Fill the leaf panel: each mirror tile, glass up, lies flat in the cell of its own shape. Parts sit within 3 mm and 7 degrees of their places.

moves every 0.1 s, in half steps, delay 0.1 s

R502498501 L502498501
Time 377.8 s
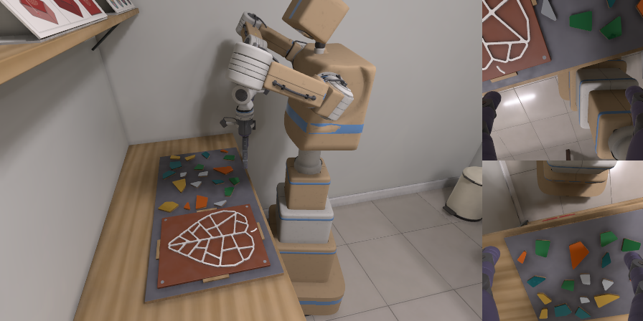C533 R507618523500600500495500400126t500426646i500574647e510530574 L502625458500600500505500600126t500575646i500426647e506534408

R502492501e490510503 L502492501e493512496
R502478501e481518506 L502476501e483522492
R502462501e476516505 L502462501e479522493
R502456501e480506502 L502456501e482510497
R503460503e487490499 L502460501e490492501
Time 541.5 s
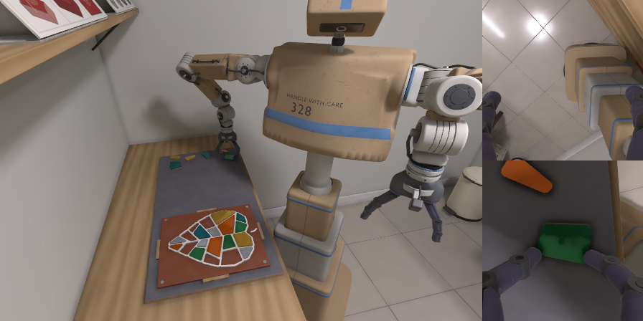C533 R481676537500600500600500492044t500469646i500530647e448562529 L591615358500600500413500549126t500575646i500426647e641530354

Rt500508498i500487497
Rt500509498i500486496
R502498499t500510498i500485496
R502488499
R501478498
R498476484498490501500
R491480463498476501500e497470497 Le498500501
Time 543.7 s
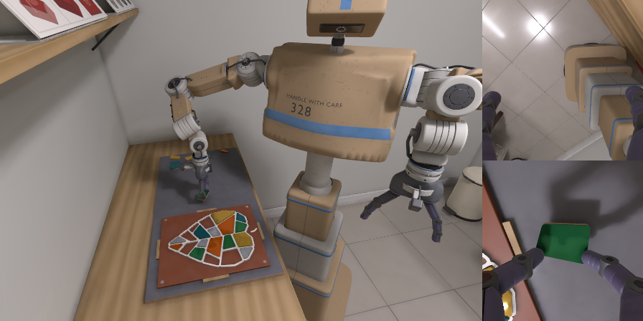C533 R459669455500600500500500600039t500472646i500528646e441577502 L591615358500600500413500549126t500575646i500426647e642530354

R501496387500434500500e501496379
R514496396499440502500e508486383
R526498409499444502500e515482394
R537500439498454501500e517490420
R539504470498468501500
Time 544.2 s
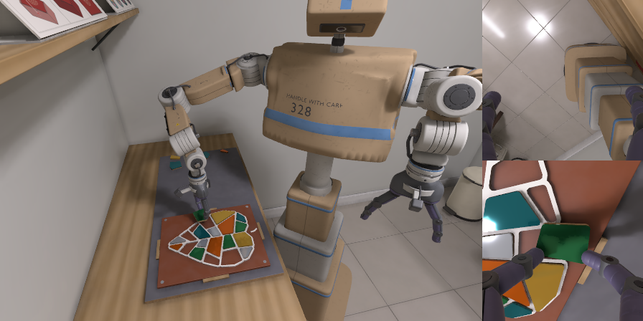C533 R462669428500600500446500584039t500472646i500528646e442577473 L591615358500600500413500549126t500575646i500426647e642529354

R533508491500482500500
R518510499500492500500
R507508502
R503502503
hold
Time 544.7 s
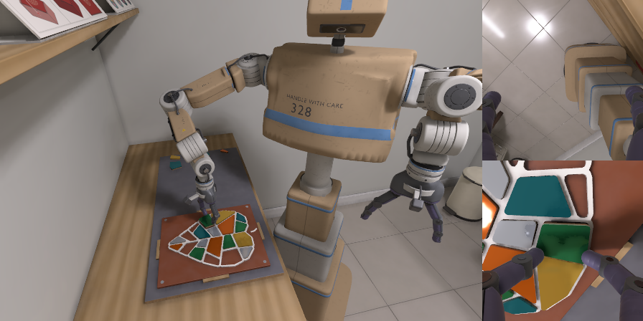C533 R467672425500600500436500577039t500472646i500528646e444579467 L591615358500600500413500549126t500575646i500426647e642530355

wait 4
R499496502
hold
hold
hold
R502498501
R503502503
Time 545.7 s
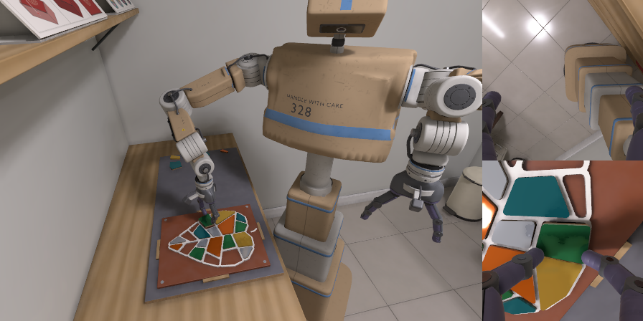C533 R467672425500600500437500577039t500472646i500528646e444579467 L591615358500600500413500549126t500575646i500426647e642530355

R503504503
R501506502
R501506502
R501506502
R501504502
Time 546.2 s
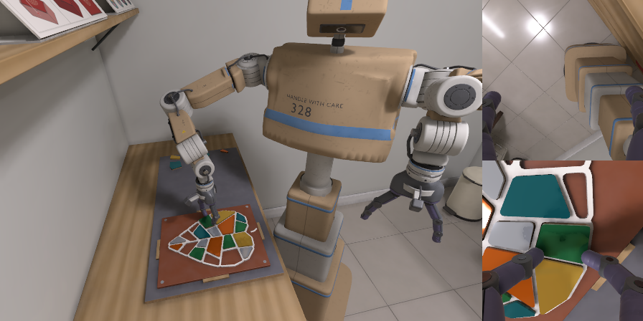C533 R467674425500600500437500577039t500472646i500528646e444579467 L591615358500600500413500549126t500575646i500426647e642530355

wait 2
Rt500509498i500487497
R502500501t500504499i500494499
Rt500498500i500502500
Rt500496500i500504501
Rt500495500i500505500
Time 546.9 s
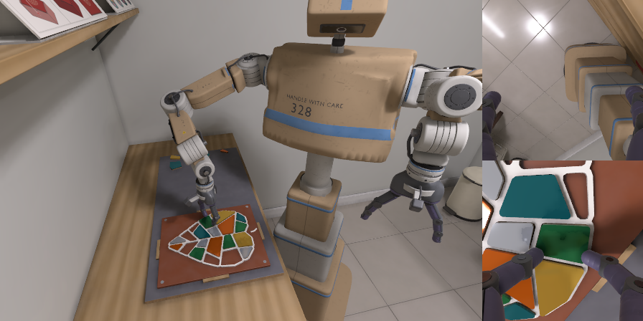C533 R467674425500600500437500577039t500472646i500528646e444580467 L591615358500600500413500549126t500575646i500426647e642530355

Rt500495501i500505501
Rt500496500
Rt500496500i500501500
R502496501t500497500i500499500
R501492502
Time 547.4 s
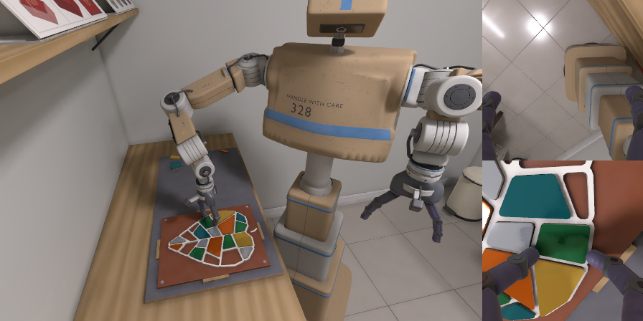C533 R467674425500600500437500577049t500467646i500533647e444580467 L591615358500600500413500549126t500575646i500426647e642530355

R501490502
Rt500500501
Rt500502500
hold
hold
R500492500t500494500i500507500
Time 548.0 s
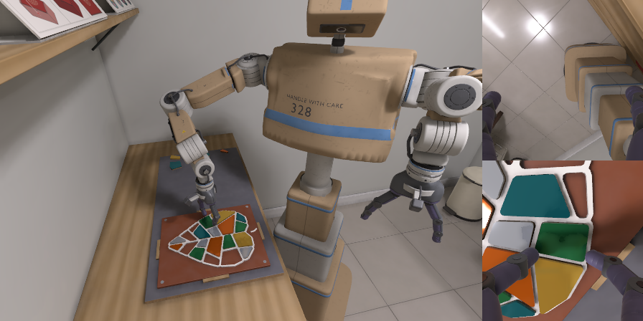C533 R467673425500600500437500577048t500467646i500532647e444579467 L591615358500600500413500549126t500575646i500426647e642530355

R499486504
R491482519500510500500
R482484538500520500500
R468488563500534500500
R455494584500546500500
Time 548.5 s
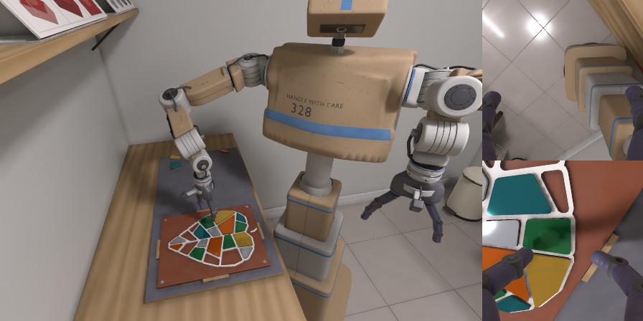C533 R464670431500600500445500583060t500461646i500538647e442578471 L591615358500600500413500549126t500575646i500426647e642530355

R447498598500554500500
R442498604500558500500
R442502608500560500500
R442506608500560500500
R443506606500560500500
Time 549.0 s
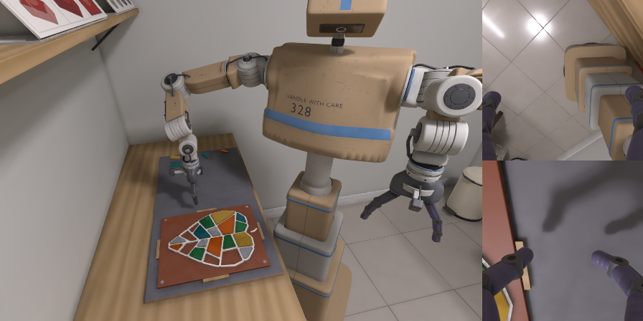C533 R450671457500600500493500600061t500461646i500538647e439572499 L591614358500600500413500549126t500575646i500426647e642530355

R442504608500560500500
R444500608500558500500
R446498607500558500500
R445498605501560502500
R442498608501562502500
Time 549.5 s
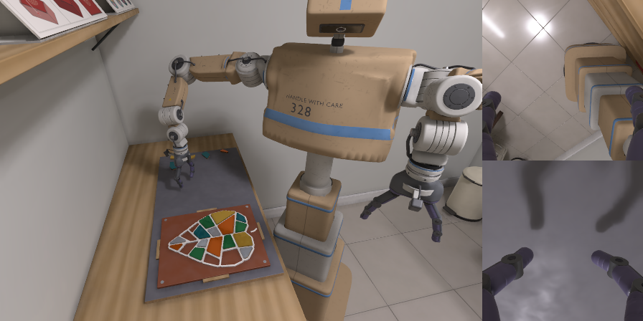C533 R434672486500600500546500589061t500461646i500538647e443562520 L591614358500600500413500549126t500575646i500426647e642530354

R443496606500560500500
R442496610500560500500
R448496600500556500500
R452496593501552502500
R462498571501540502500
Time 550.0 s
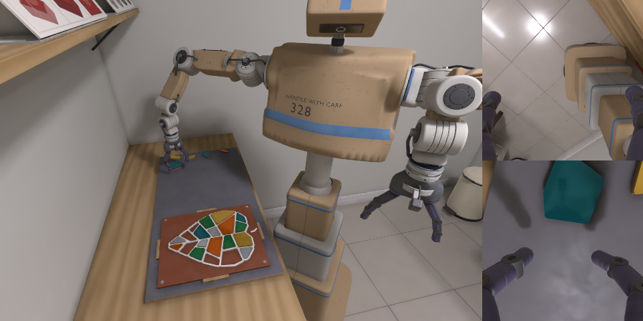C533 R419672513501600500585500552061t500461646i500538647e447556528 L591614358500600500413500549126t500575646i500426647e642530354

R475498551501528502500
R486500531500516500500
R494502516500508500500
hold
hold
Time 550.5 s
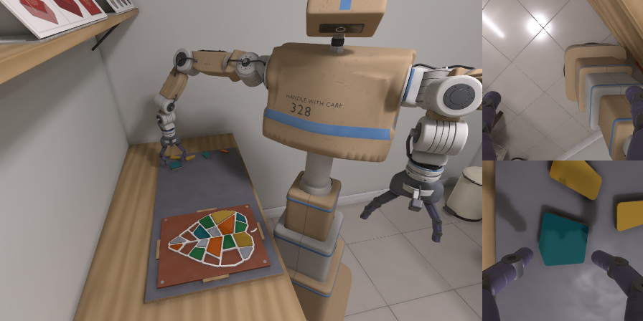C533 R413673523500600500594500535061t500461646i500538647e447557528 L591615358500600500413500549126t500575646i500426647e642530354

hold
hold
hold
R504498499
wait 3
R502506501t500505500i500495500
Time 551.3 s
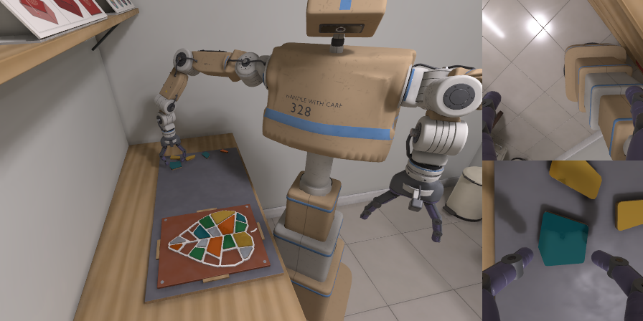C533 R414673523500600500594500535061t500461646i500538647e447557528 L591615358500600500413500549126t500575646i500426647e642530354

R502516501
R502514501t500505500i500495500
R502508499t500505500i500495500
Rt500505500i500495500
R504498501t500505500i500495500
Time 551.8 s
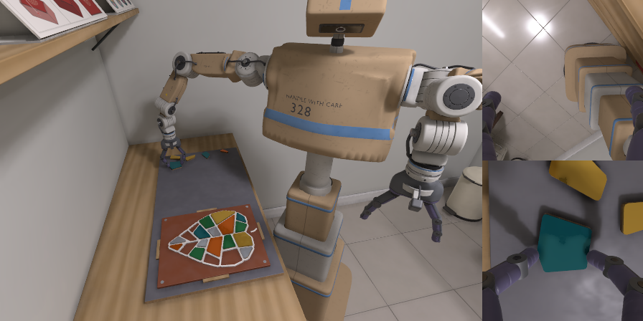C533 R413676523500600500594500535048t500468646i500532647e446559526 L590615358500600500413500549126t500575646i500426647e642530354

Rt500505500i500495500
Rt500505500i500495500
Rt500505500i500495500
Rt500505500i500494500
Rt500501500
Rt500505498i500493498
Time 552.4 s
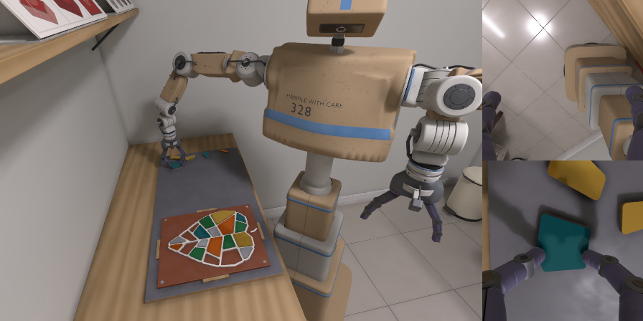C533 R414676523500600500594500535038t500473647i500528647e446559526 L591615358500600500413500549126t500575646i500426647e642530354

Rt500509497i500487496
R502490501t500513496i500482494
R503478497
R512474482501494502500
R524478462500488500500
R538484437500482500500
R550492415500474500500
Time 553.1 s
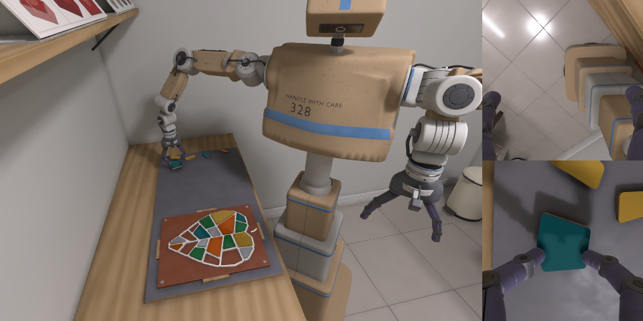C533 R416672519500600500592500539038t500473646i500528647e447556528 L591614358500600500413500549126t500575646i500426647e642530354

R559496402500468500500
R563496394500466500500
R565496392500466500500
R565496392499468498500
R566498389499466498500
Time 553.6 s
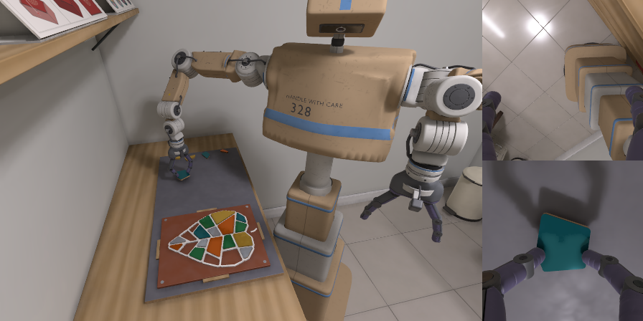C533 R430671493499600500578500563038t500473646i500528647e445558525 L591615358500600500413500549126t500575646i500426647e642530354

R566496389500466500500e474538432
R566492389500466500500e477540421
R562486389500466500500e480538410
R567488393500466500500e486538402
R565484392500466500500
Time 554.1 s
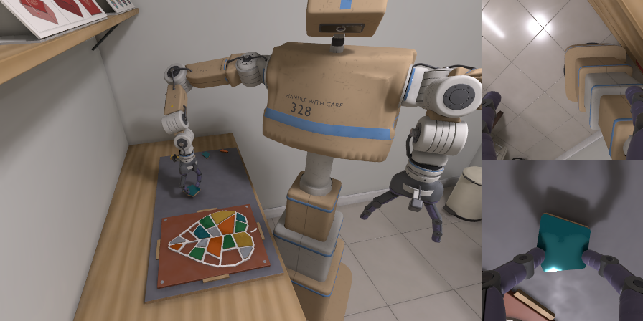C533 R447671464500600500555500584038t500473646i500528647e439569507 L591615358500600500413500549126t500575646i500426647e642530354

R566488389500466500500
R566494389500466500500
R567496391500466500500e522518373
R565496394500466500500e530502373
R565496392500466500500e543502375
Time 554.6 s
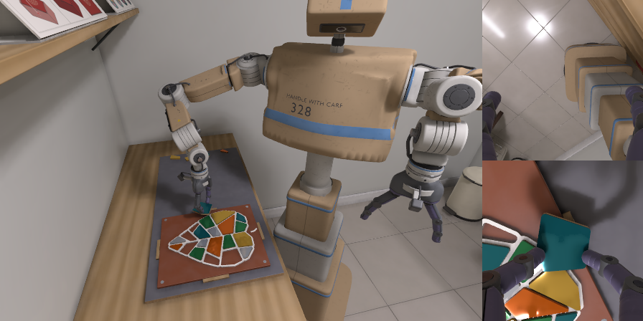C533 R463669434500600500526500597038t500473646i500528647e441576476 L591615358500600500413500549126t500575646i500426647e642530354

R566496389500466500500e554492376
R566498389498466501500e564488384
R564496390498466501500
R561496399498468501500
R557498409498470499500
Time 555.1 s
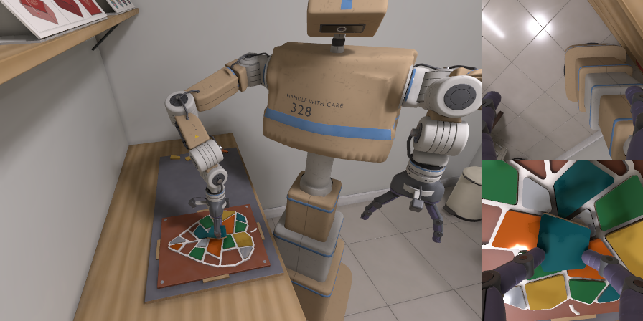C533 R479669405500600501496499600038t500473646i500528647e455575445 L591615358500600500413500549126t500575646i500426647e642529354

R544502429498476499500
R533502447498484501500
R518506470498492501500
R509510487498496501500
R502508499
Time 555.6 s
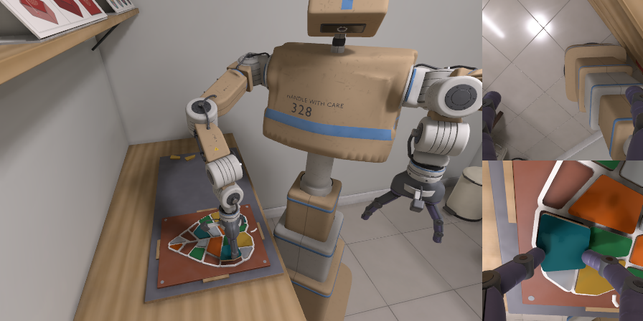C533 R490670387500600500477500597038t500473646i500528647e472575430 L591615358500600500413500549126t500575646i500426647e642529354

hold
hold
hold
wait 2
R498498507
hold
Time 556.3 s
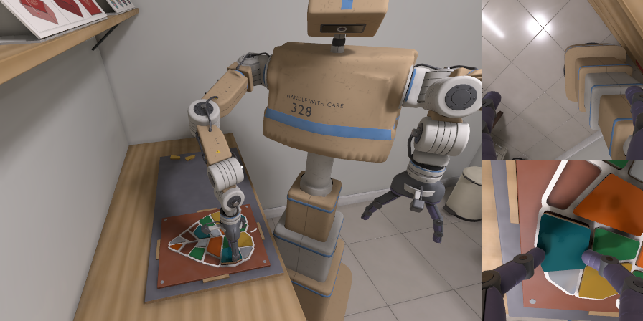C533 R490671386500600500476500597038t500473646i500528647e473576430 L591615358500600500413500549126t500575646i500426647e642529354

hold
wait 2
R499500502
R499504502
R499506504
R501506504500498500500
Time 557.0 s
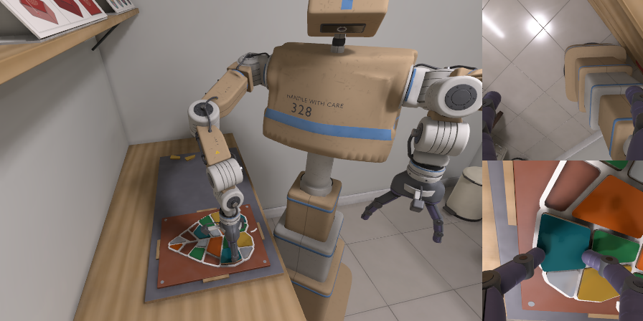C533 R490672387500600500476500597038t500473646i500528647e473576430 L591615358500600500413500549126t500575646i500426647e642529354

R499506504
R499504504
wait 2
Rt500512496i500483495
Rt500506498i500490497
Rt500499499i500499499
Rt500496500i500502500
Rt500496500i500503500
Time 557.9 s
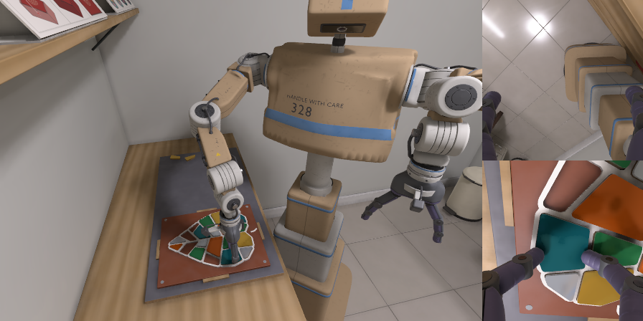C533 R490674387500600500476500597039t500472646i500528646e473577430 L591615358500600500413500549126t500575646i500426647e642529354

Rt500496500i500504500
R499496504t500497500
R499492504i500501500
R501490502t500500501
Rt500501500
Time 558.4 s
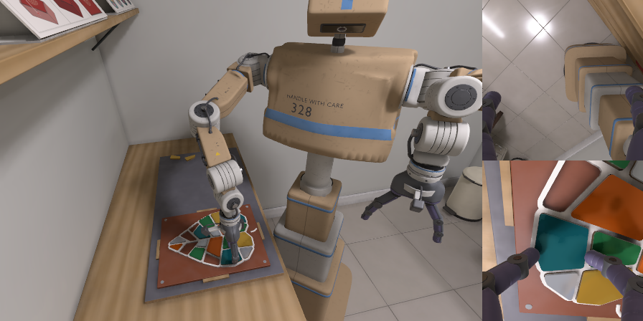C533 R490673387500600500476500597047t500468646i500531646e473577431 L591615358500600500413500549126t500575646i500426647e642529354

R501496504
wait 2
R499492502t500492500i500508500
R498486507500502500500
R492482523500506500500
R483484542500510500500
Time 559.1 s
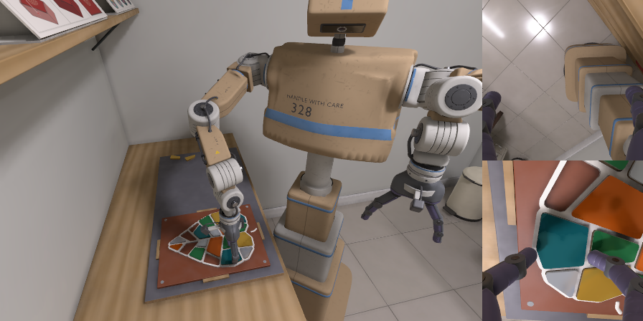C533 R489672387500600500476500597056t500463646i500536646e472576431 L591615358500600500413500549126t500575646i500426647e642529354

R472490570500514500500
R464494593500520500500
R458498608500524500500
R453498618502528499500
R454498622501528498500
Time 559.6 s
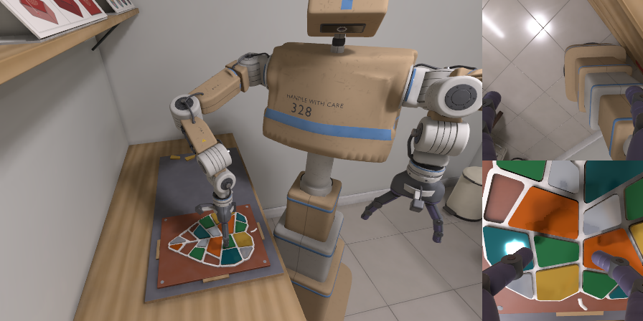C533 R482670405499600499491501600061t500461646i500539646e456576445 L591615358500600500413500549126t500575646i500426647e642529354

R454498622501528498500
R455498619502526499500
R457498617502526499500
R455498619500528500500e469480615
R455498617500526500500
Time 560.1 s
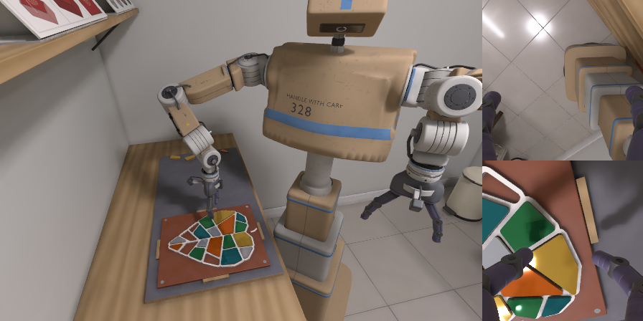C533 R470670437500600500516500599061t500461646i500539646e441575474 L591615358500600500413500549126t500575646i500426647e642530354

R455500617502526499500
R455504619502528499500
R457506617500528500500
R455506617500526500500
R453504620500526500500
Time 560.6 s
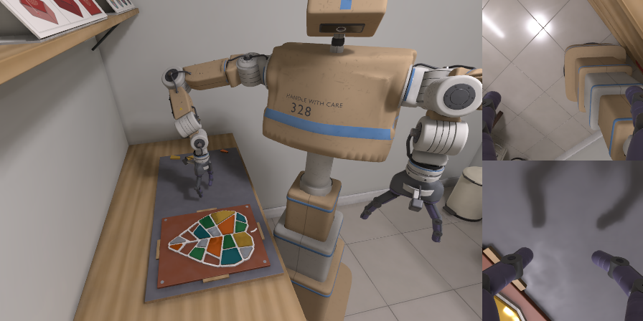C533 R458671468500600500540500592061t500461646i500539646e439568507 L591614358500600500413500549126t500575646i500426647e642530354

R455500619500528500500
R455498619500528500500
R455496617501528502500
R457496617501526502500e534464553
R457498618500526500500e535472548
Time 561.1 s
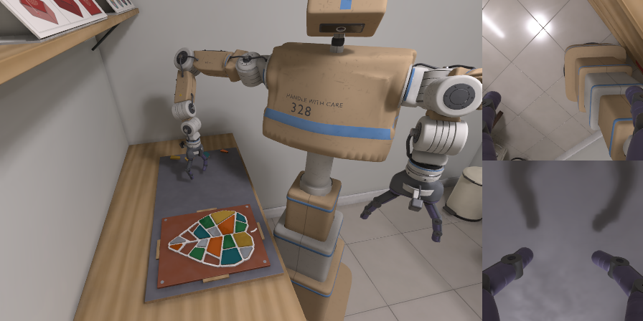C533 R446672499500600500562500579061t500461646i500539646e448556530 L591614358500600500413500549126t500575646i500426647e642530354

R457498617498528501500
R455496617500528500500
R459496612500526500500
R462498600501522502500
R471498579501518502500
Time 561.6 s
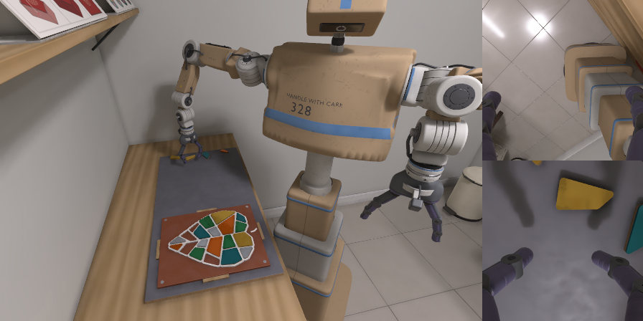C533 R435672527501600500578500563061t500461646i500539646e455550539 L591614358500600500413500549126t500575646i500426647e642530354

R479498556501514502500
R489500532
R497502518500504500500
R500502506
hold
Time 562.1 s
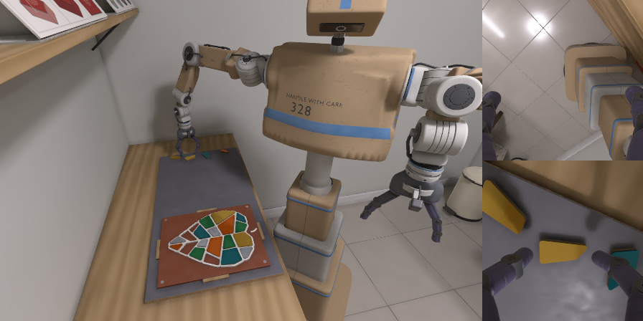C533 R429673543500600500585500553061t500461646i500539646e455552538 L591615358500600500413500549126t500575646i500426647e642530354

hold
hold
R504496501
R504498501t500505500i500495500
R504508501
R504516499t500505500i500495500
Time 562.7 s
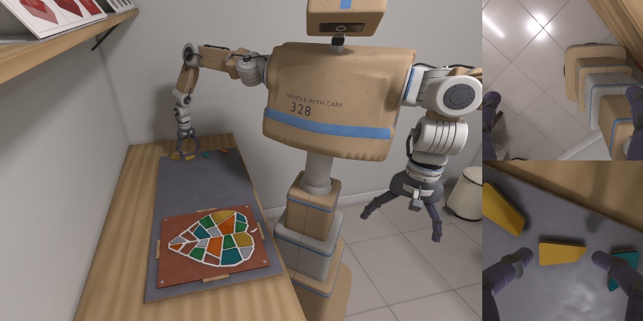C533 R429673544500600500585500552060t500462646i500538646e455552538 L591615358500600500413500549126t500575646i500426647e642530354

R504514499t500505500i500495500
R502508501t500505500i500495500
Rt500505500i500495500
Rt500505500i500495500
Rt500505500
